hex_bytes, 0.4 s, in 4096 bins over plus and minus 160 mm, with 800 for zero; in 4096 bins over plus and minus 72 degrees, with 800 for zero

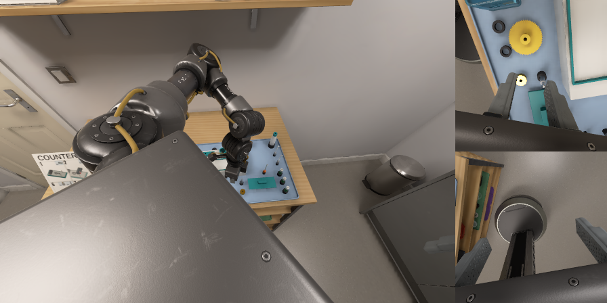R 408 340 -12, 0 100 0, 62 0 -78, 110. L 27 613 320, 0 100 0, 32 0 95, 36. Base. Head 52 54. Camera 732, 0 81 59, 100 0 0

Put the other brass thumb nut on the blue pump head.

80080080080080080000064779CA498057FC747AC3800800800800800
